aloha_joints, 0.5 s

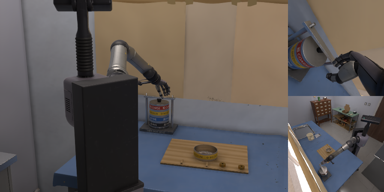R joints 126 27 -53 80 -5 -9 23, 365 -667 237, -22 -23 -95, 43 -90 12, 31, tips 13 18 105, 18 61 106, 4 61 105, -10 61 102. Torso joints 804. Base. Camera -1193 630 800, 77 -57 -27, -59 -80 0
[2.199, 0.469, -0.917, 1.390, -0.087, -0.153, 0.397, 0.38, 0.013, 0.018, 0.105, 0.018, 0.061, 0.106, 0.004, 0.061, 0.105, -0.010, 0.061, 0.102, 0.804, 0.000, 0.000, 0.000]

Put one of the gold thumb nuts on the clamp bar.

[2.162, 0.444, -1.056, 1.709, 0.088, -0.008, 0.591, 0.43, 0.013, 0.015, 0.105, 0.018, 0.062, 0.106, 0.004, 0.064, 0.105, -0.010, 0.063, 0.102, 0.804, 0.000, 0.000, 0.000]
